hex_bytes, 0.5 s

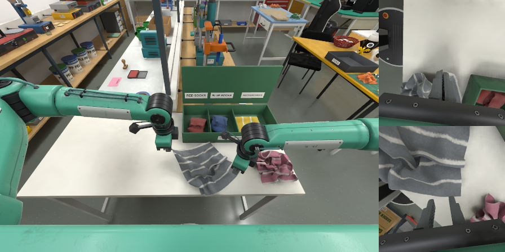R 195 564 262, -1 100 -2, 53 2 85, 28. L -83 486 310, 0 100 2, 0 -2 100, 2. Base. Head 0 49. Camera 633, 0 75 66, 100 0 0

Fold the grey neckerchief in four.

7C899995682C80B8B7BEA7FC8007FF800800800FFF800800800800800
